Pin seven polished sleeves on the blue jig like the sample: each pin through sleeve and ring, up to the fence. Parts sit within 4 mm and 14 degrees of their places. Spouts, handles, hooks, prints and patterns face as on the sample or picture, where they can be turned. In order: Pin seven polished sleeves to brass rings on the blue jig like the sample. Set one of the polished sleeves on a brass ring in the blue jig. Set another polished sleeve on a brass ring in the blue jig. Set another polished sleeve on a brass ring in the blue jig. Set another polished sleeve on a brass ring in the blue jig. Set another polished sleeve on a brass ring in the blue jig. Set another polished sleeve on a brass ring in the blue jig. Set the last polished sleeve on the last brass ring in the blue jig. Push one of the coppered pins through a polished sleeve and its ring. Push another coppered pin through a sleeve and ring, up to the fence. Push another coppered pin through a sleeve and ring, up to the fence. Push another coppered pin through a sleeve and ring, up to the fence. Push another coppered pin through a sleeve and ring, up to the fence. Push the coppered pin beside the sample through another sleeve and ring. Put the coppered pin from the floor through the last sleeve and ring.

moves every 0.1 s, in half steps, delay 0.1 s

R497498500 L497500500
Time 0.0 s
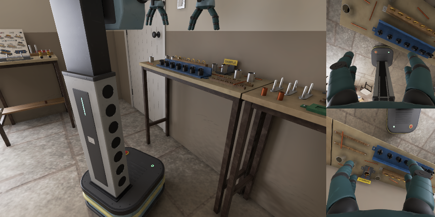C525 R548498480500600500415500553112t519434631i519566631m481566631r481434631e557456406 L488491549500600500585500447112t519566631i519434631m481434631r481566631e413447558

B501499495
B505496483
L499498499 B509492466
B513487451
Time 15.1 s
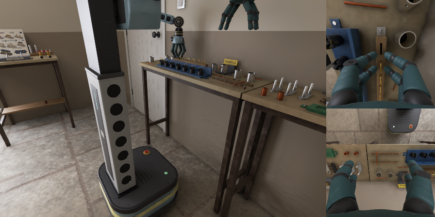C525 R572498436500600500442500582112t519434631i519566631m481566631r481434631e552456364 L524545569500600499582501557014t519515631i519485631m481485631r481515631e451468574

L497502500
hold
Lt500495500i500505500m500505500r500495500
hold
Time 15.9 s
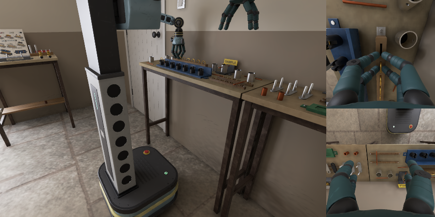C525 R572498436500600500442500582112t519434631i519566631m481566631r481434631e552456364 L524546569500600500582500557002t519509631i519490631m481490631r481510631e451469574

Lt500499499i500502499m500502499r500498499
Lt500499499i500502499m500502499r500498499
Lt500498499i500503499m500503499r500498499
hold
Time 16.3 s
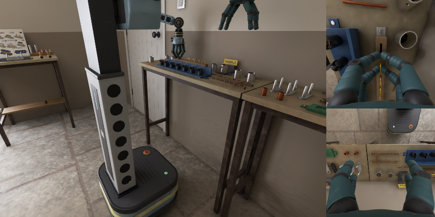C525 R572498436500600500442500582112t519434631i519566631m481566631r481434631e552456364 L524546569500600500582500557000t519507631i519493631m481494631r481506631e451469574

hold
Lm500501500
Lm500499500r500501500
L499496499m500498500
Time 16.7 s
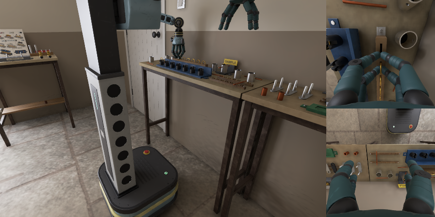C525 R572498436500600500442500582112t519434631i519566631m481566631r481434631e552456364 L524546569500600500582500557000t519506631i519493632m481496631r481505630e451469574

L499490499r500502500
L492476494m500498500r500502500
L480458486m500498500r500502500
L462448473
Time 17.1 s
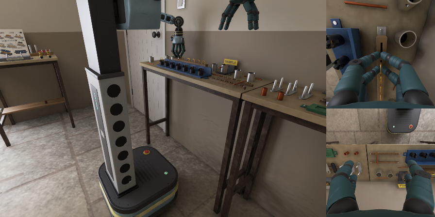C525 R572498436500600500442500582112t519434631i519566631m481566631r481434631e552456364 L524543568500600500582500557000t519506631i519493632m481494631r481507631e451468574

L437452456
L418466440
L407482431m500501500r500499500
L407496431m500502500r500498500
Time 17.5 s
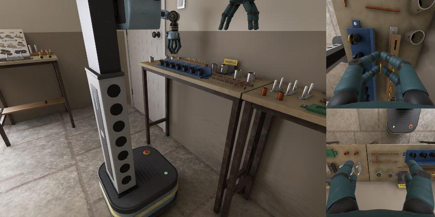C525 R572498436500600500442500582112t519434631i519566631m481566631r481434631e552456364 L514536561501600500582499557000t519506631i519493632m481493631r481508631e442465576

L420508441
L440516456
L463520471
L480518486
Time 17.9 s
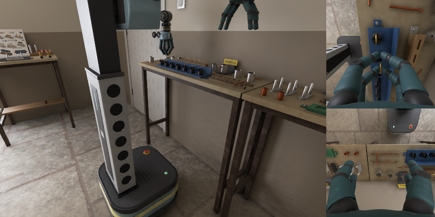C525 R572498436500600500442500582112t519434631i519566631m481566631r481434631e552456364 L502537552501600500582500557000t519506631i519493632m481494631r481507631e431466576

Lr500499500
hold
hold
hold
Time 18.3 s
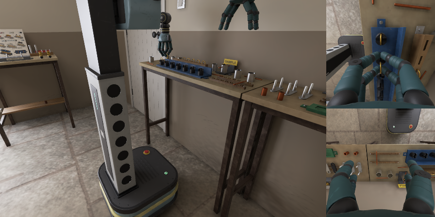C525 R572498436500600500442500582112t519434631i519566631m481566631r481434631e552456364 L500539551500600500582500557000t519506631i519493632m481494631r481507631e430466576

hold
L500508500e508498500
L500516500e511498500
L500522500
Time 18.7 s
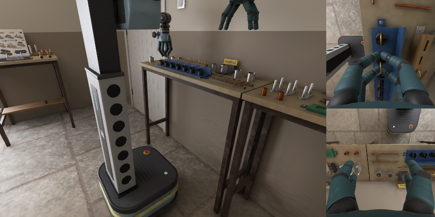C525 R572498436500600500442500582112t519434631i519566631m481566631r481434631e552456364 L501540551500600500582500557000t519506631i519493632m481494631r481507631e430466576

L499524499501502499500
L497524500
L497520500
L499514499500500500500
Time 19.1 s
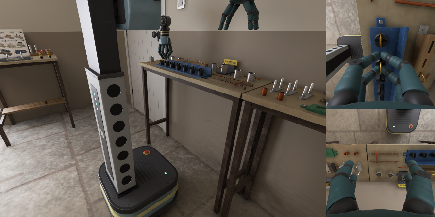C525 R572498436500600500442500582112t519434631i519566631m481566631r481434631e552456364 L501544551500600500582500557000t519506631i519493632m481494631r481507631e432467576

L499510499
Lt500501500i500500499m500498500r500502500
Lt500505500i500496499m500493500r500506500
Lt500508500i500493500m500491500r500509500
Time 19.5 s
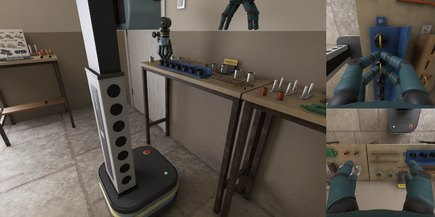C525 R572498436500600500442500582112t519434631i519566631m481566631r481434631e552456364 L501546551500600500582500557000t519507631i519493632m481494631r481507631e432467576

Lt500507500i500493500m500492500
hold
Lr500502500
Lm500499500r500499500
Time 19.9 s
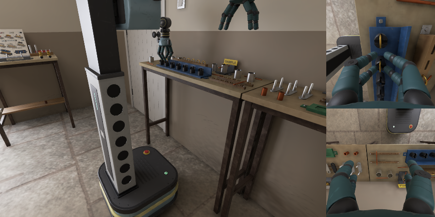C525 R572498436500600500442500582112t519434631i519566631m481566631r481434631e552456364 L501546551500600500582500557012t519514631i519486631m481485631r481515631e432468576

Lm500501500r500499500
Lm500501500
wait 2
L497494500
L499486501
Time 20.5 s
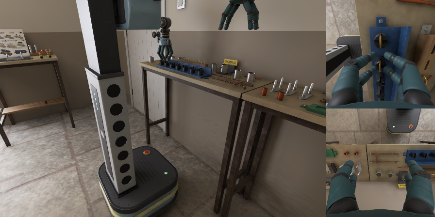C525 R572498436500600500442500582112t519434631i519566631m481566631r481434631e552456364 L501546551500600500582500557013t519515631i519485631m481485631r481515631e432468576

L503466500
L511448503
L532438507
L556438515
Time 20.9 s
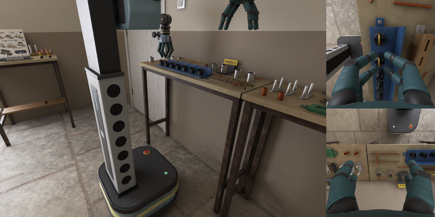C525 R572498436500600500442500582112t519434631i519566631m481566631r481434631e552456364 L502540551500600500582500557013t519515631i519485631m481485631r481515631e432466576

L586454522
L606470528
L613486529
L607496526
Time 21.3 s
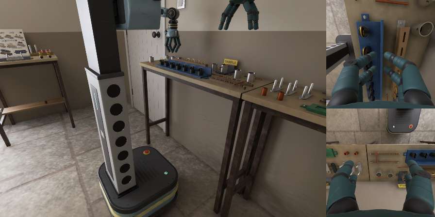C525 R572498436500600500442501582112t519434631i519566631m481566631r481434631e552456364 L516533555499600500582501557013t519515631i519485631m481485631r481515631e442464576

L585510520
L559522515e557506483
L532526510
L514524506
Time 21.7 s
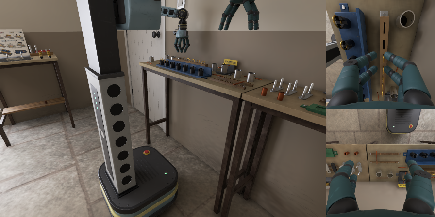C525 R572498436500600500442500582112t519434631i519566631m481566631r481434631e552456364 L530535559499600499582501557013t519515631i519485631m481485631r481515631e455465573

L503516503
hold
hold
hold
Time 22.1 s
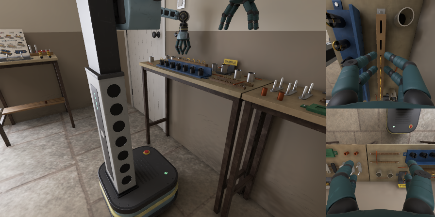C525 R572498436500600500442500582112t519434631i519566631m481566631r481434631e552456364 L531537559500600500582500557013t519515631i519485631m481485631r481515631e458466573

hold
L497510500
L497520503
L497530503
L497532503
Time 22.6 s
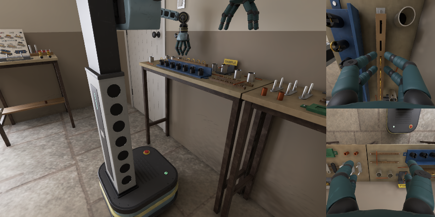C525 R572498436500600500442500582112t519434631i519566631m481566631r481434631e552456364 L531539559500600500582500557013t519515631i519485631m481485631r481515631e458467573

L499530501
L497526500
L497520500
L497512500
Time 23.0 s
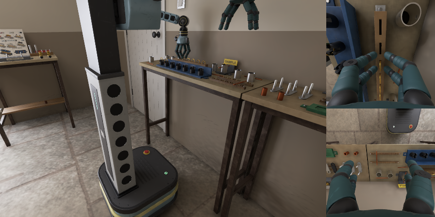C525 R572498436500600500442500582112t519434631i519566631m481566631r481434631e552456364 L531544560500600500582500557013t519515631i519485631m481485631r481515631e458469572

hold
hold
hold
Lt500495500i500505500m500505500r500495500
L497500500
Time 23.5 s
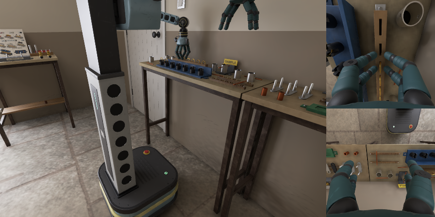C525 R572498436500600500442500582112t519434631i519566631m481566631r481434631e552456364 L531546560500600500582500557013t519515631i519485631m481485631r481515631e459469572

Lt500495500i500505500r500495500
Lt500494500i500505500m500505500r500495500
Lt500495500i500505500m500505500r500495500
Lt500495500i500505500m500505500r500495500
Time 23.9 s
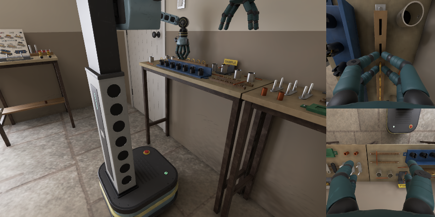C525 R572498436500600500442500582112t519434631i519566631m481566631r481434631e552456364 L531546560500600500582500557000t519508631i519491631m481491631r481509631e458470572

Lt500498499i500502499m500502499r500498499
Lt500498499i500503499m500502499r500498499
Lt500497499r500498499
Li500504499
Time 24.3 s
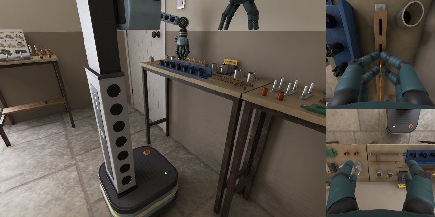C525 R572498436500600500442500582112t519434631i519566631m481566631r481434631e552456364 L531546560500600500582500557000t519506631i519492632m481494631r481506631e458470572

hold
Lr500500499
Lm500499500r500501500
L499494499
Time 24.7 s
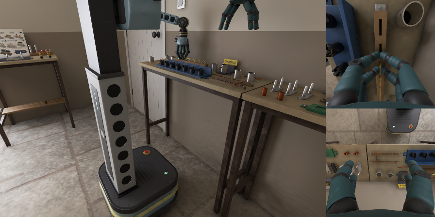C525 R572498436500600500442500582112t519434631i519566631m481566631r481434631e552456364 L531546560500600500582500557000t519505632i519492632m481494630r481505630e458470572

L499488499r500502500
L492474491m500499500
L480456483t500498499m500499500
L462448464
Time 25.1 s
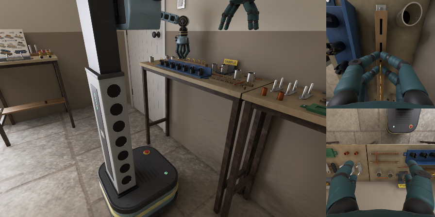C525 R572498436500600500442500582112t519434631i519566631m481566631r481434631e552456364 L531543559500600500582500557000t519505632i519492632m481493631r481507630e458469572

L441456443
L424470426
L414484416r500499500
L417498419m500501500
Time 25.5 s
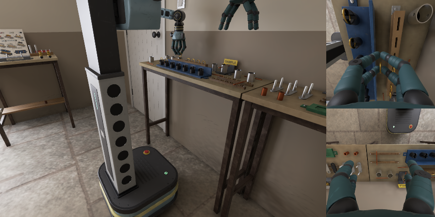C525 R572498436500600500442500582112t519434631i519566631m481566631r481434631e552456364 L522536550501600501582499557000t519506632i519493632m481492631r481507630e452466574

L431508430e475496505
L449516449e486500503
L469520469r500499500
L482518484m500501500
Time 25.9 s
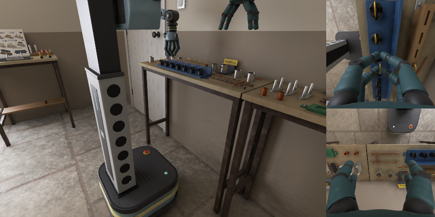C525 R572498436500600500442500582112t519434631i519566631m481566631r481434631e552456364 L511538539501600501582499557000t519506632i519493632m481493631r481507630e446465576

Li500503499
Lm500502500r500498500
hold
hold
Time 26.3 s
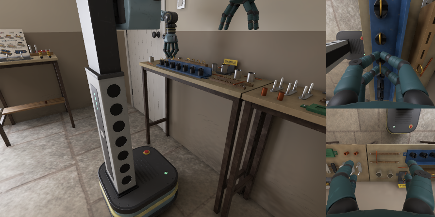C525 R572498436500600500442500582112t519434631i519566631m481566631r481434631e552456364 L510540538500600500582500557000t519506632i519492632m481493631r481506631e446466576

Lr500499500
hold
Lm500500499
L500504500r500500499
L500510500
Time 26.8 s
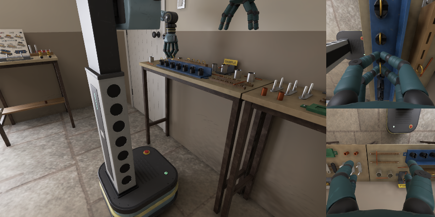C525 R572498436500600500442500582112t519434631i519566631m481566631r481434631e552456364 L510540538500600500582500557000t519506632i519492632m481494631r481506631e446466576

L499518501
L499522501
L499524501
L499522501
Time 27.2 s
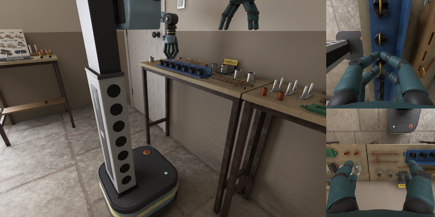C525 R572498436500600500442500582112t519434631i519566631m481566631r481434631e552456364 L510542538500600500582500557000t519506632i519492632m481493630r481506630e446467575

L497518500
L499512499r500500501
L499506499t500499499i500502498m500499500r500501500
Lt500503500i500498499m500495501r500505501
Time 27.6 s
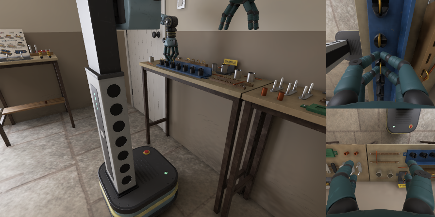C525 R572498436500600500442500582112t519434631i519566631m481566631r481434631e552456364 L510545538500600500582500557000t519506632i519492632m481493630r481506630e447469575

Lt500508500i500494500m500491501r500509501
Lt500509500i500493500m500491501r500509501
Lm500493500
Lr500503500
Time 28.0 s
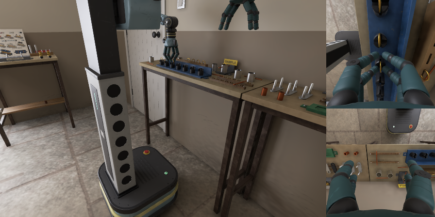C525 R572498436500600500442500582112t519434631i519566631m481566631r481434631e552456364 L510546538500600500582500557005t519510631i519489631m481488631r481512631e447469575

Lm500499500
Lm500501500
Lr500499500
hold
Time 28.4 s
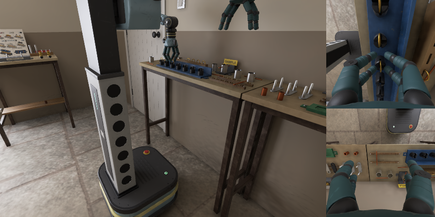C525 R572498436500600500442500582112t519434631i519566631m481566631r481434631e552456364 L510546538500600500582500557014t519515631i519485631m481483631r481516631e447469575

Lm500501500
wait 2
L497492500
L500480500
L507458504
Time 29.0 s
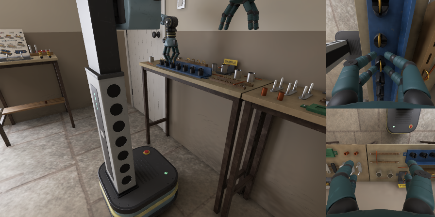C525 R572498436500600500442500582112t519434631i519566631m481566631r481434631e552456364 L510545538500600500582500557014t519515631i519485631m481485631r481515631e447469575

L520438509
L549434522
L580442533
L607462546500498500500
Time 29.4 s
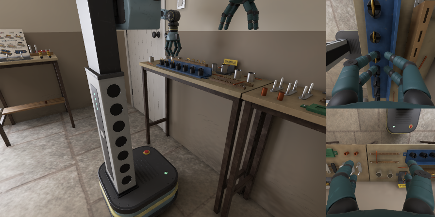C525 R572498436500600500442500582112t519434631i519566631m481566631r481434631e552456364 L513537539500600500582500557014t519515631i519485631m481485631r481515631e448466575

L617480550
L604500543
L579516535
L545524520
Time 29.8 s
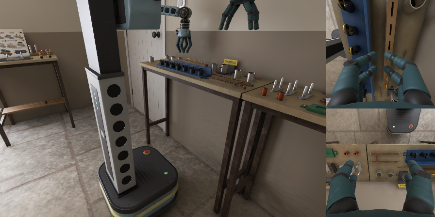C525 R572498436500600500442501582112t519434631i519566631m481566631r481434631e552456364 L532533547499600500582501557014t519515631i519485631m481485631r481515631e460465572

L520528511
hold
hold
L500504500
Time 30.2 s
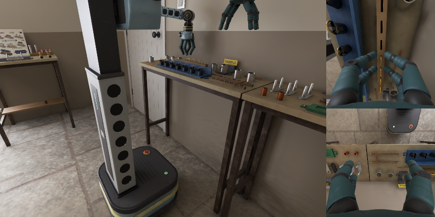C525 R572498436500600500442500582112t519434631i519566631m481566631r481434631e552456364 L538537550500600500582500557014t519515631i519485631m481485631r481515631e465467569

hold
hold
hold
L497508500
L497518503e506502497
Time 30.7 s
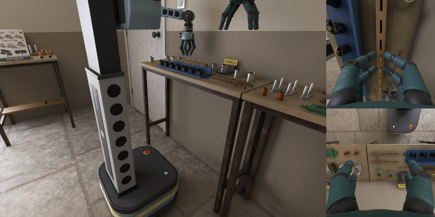C525 R572498436500600500442500582112t519434631i519566631m481566631r481434631e552456364 L538538550500600500582500557014t519515631i519485631m481485631r481515631e465468569

L497528503
L499532501
L497530500
L497526500
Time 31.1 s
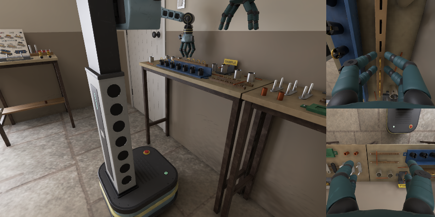C525 R572498436500600500442500582112t519434631i519566631m481566631r481434631e552456364 L538541550500600500582500557014t519515631i519485631m481485631r481515631e466468569

L499518501
L499512501
L497506500
hold
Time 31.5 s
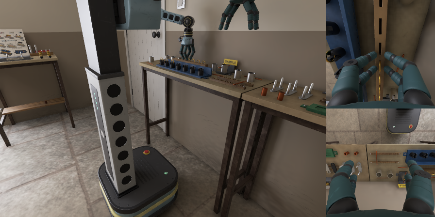C525 R572498436500600500442500582112t519434631i519566631m481566631r481434631e552456364 L538545550500600500582500557014t519515631i519485631m481485631r481515631e466470568

hold
Lt500494500i500506500m500505500r500494500
hold
Lt500494500i500506500m500505500r500494500
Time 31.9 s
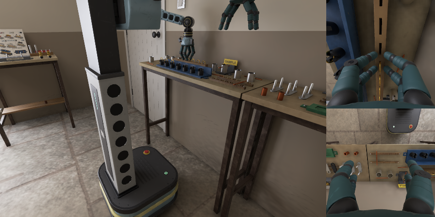C525 R572498436500600500442500582112t519434631i519566631m481566631r481434631e552456364 L538546550500600500582500557009t519513631i519487631m481487631r481513632e466470568

Lt500494500i500506500m500505500r500494500
Lt500494500i500506500m500505500r500494500
Lm500505500
Lt500498499i500503499m500502499r500497499
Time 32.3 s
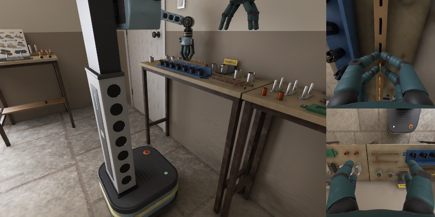C525 R572498436500600500442500582112t519434631i519566631m481566631r481434631e552456364 L538546550500600500582500557000t519506632i519493632m481492631r481506632e466470568

Lt500497499i500504498m500502499
Lr500498499
Lt500497499i500505498m500502499r500497499
Li500504499m500501500r500499500
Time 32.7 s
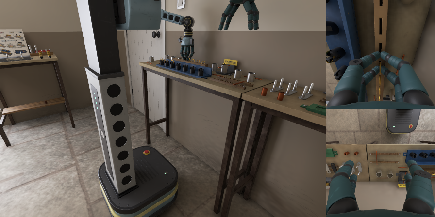C525 R572498436500600500442500582112t519434631i519566631m481566631r481434631e552456364 L538546550500600500582500557000t519506632i519493632m481494631r481505631e466470568

hold
L497498500m500499500r500501500
L497492500m500499500r500502500
L494480494m500498499
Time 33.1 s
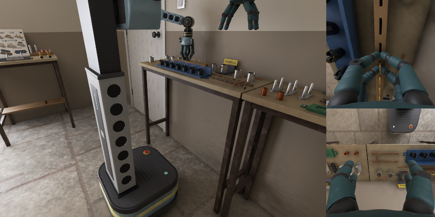C525 R572498436500600500442500582112t519434631i519566631m481566631r481434631e552456364 L538546550500600500582500557000t519506632i519493632m481493631r481505631e466470568

L486462483i500504498r500501499
L473448467m500500499r500500499
L455450443m500501500r500499499
L438464423
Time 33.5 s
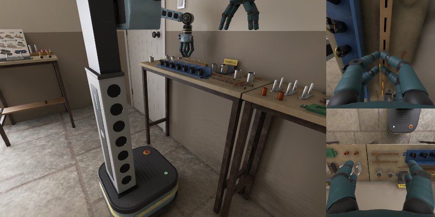C525 R572498436500600500442500582112t519434631i519566631m481566631r481434631e552456364 L537541548500600500582500557000t519506632i519493632m481492630r481506631e465468569

L427480409
L426494405m500501500
L433504415
L447514432m500501500r500498500
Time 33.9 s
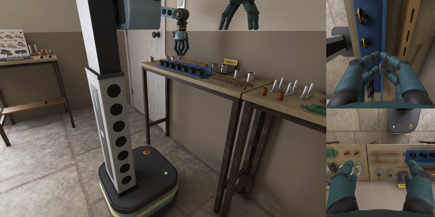C525 R572498436500600500442500582112t519434631i519566631m481566631r481434631e552456364 L526536534501600501582499557000t519506632i519493632m481492631r481506631e461466571

L465518456t500498499
L479520476m500501500
hold
L494508497
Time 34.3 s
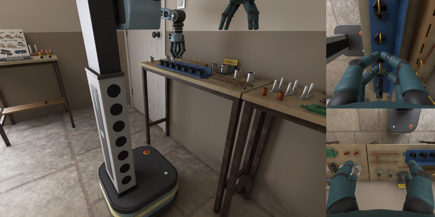C525 R572498436500600500442500582112t519434631i519566631m481566631r481434631e552456364 L519539525500600500582500557000t519506632i519493632m481492631r481505631e461468571

hold
hold
Lr500500499
hold
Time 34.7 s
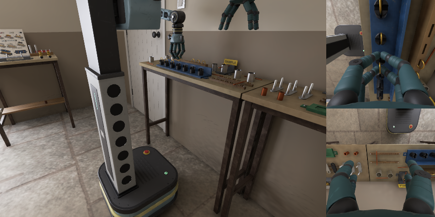C525 R572498436500600500442500582112t519434631i519566631m481566631r481434631e552456364 L519540525500600500582500557000t519506632i519493632m481493631r481505631e461468571

L497504500e504494499
L499512501
L500518500m500500499
L500524500
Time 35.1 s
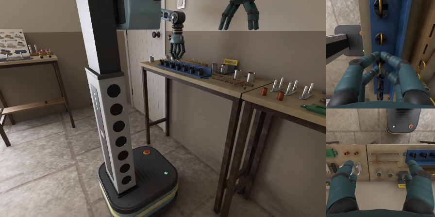C525 R572498436500600500442500582112t519434631i519566631m481566631r481434631e552456364 L519541525500600500582500558000t519506632i519493632m481493631r481506630e461468571

L497524500
L497522500
L497516500
L499512501
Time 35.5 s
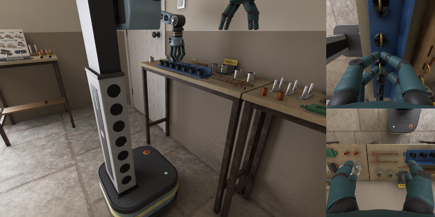C525 R572498436500600500442500582112t519434631i519566631m481566631r481434631e552456364 L519545525500600500582500557000t519506632i519493632m481492630r481505630e461469571

Lt500500499i500502499m500499501r500501501
Lt500504499i500497499m500495501r500506501
L497500500t500509499i500492499m500491501r500511501
Lt500509500i500491500m500491501r500511501
